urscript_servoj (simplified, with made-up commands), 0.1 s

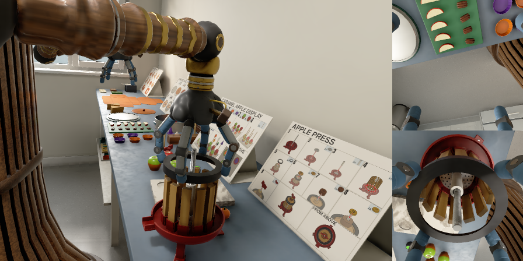R joints 74 83 -95 125 82 -90 -106, 535 -366 218, 0 0 -100, -92 40 0, 139, tips 0 -80 179, 78 -1 179, 0 79 179, -80 0 179. L joints -49 -67 103 139 83 -115 138, 216 600 287, 0 0 -100, 71 -71 0, 195, tips 0 110 179, 110 0 179, 0 -110 179, -110 0 179. Torso joints 446. Base. Camera 451 -978 479, 13 95 -28, 99 -11 9
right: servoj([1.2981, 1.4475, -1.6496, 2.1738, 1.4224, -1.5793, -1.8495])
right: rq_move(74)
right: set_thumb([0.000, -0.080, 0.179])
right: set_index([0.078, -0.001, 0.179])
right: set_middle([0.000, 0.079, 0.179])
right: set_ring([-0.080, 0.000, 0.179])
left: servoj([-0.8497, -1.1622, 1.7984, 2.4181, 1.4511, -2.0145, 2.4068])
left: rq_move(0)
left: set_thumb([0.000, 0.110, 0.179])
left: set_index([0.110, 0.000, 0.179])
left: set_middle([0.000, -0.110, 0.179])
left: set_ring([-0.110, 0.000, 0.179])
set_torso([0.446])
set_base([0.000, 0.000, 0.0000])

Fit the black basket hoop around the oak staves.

right: servoj([1.2994, 1.4369, -1.6652, 2.1734, 1.4018, -1.5696, -1.8493])
right: rq_move(93)
right: set_thumb([0.000, -0.065, 0.179])
right: set_index([0.055, -0.001, 0.177])
right: set_middle([0.000, 0.057, 0.178])
right: set_ring([-0.058, 0.000, 0.177])
left: servoj([-0.8507, -1.1623, 1.7980, 2.4175, 1.4505, -2.0145, 2.4069])
set_base([0.000, 0.000, -0.0001])
